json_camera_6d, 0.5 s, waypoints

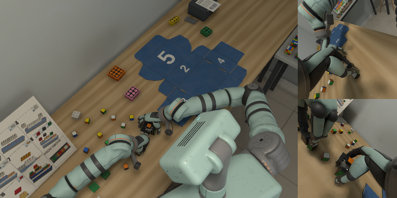R 3 125 1290, -8 64 76, -90 -37 21, 70, tips 12 -1 104, 20 81 105, 6 83 106. L -24 199 1211, 1 54 84, -64 65 -41, 7, tips 14 -25 105, 13 -51 106, 6 -38 53. Base. Camera 1185, -1 -54 -84
{"right": {"position": [0.003, 0.125, 1.290], "rotation": [-0.420, 0.673, -0.609, -0.904, -0.372, 0.211], "gripper": 0.070, "thumb": [0.012, -0.001, 0.104], "index": [0.020, 0.081, 0.105], "middle": [0.006, 0.083, 0.106]}, "left": {"position": [-0.024, 0.199, 1.211], "rotation": [0.767, 0.535, -0.355, -0.642, 0.649, -0.409], "gripper": 0.007, "thumb": [0.014, -0.025, 0.105], "index": [0.013, -0.051, 0.106], "middle": [0.006, -0.038, 0.053]}, "base": [0.000, 0.000, 0.000]}

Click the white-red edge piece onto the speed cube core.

{"right": {"position": [0.003, 0.120, 1.291], "rotation": [-0.316, 0.260, -0.912, -0.916, -0.336, 0.221], "gripper": 0.053, "thumb": [0.013, 0.009, 0.104], "index": [0.020, 0.070, 0.105], "middle": [0.006, 0.071, 0.105]}, "left": {"position": [-0.024, 0.199, 1.211], "rotation": [0.767, 0.535, -0.354, -0.642, 0.649, -0.409], "gripper": 0.000, "thumb": [0.015, -0.037, 0.101], "index": [0.015, -0.040, 0.102], "middle": [0.006, -0.038, 0.053]}, "base": [0.000, 0.000, 0.000]}
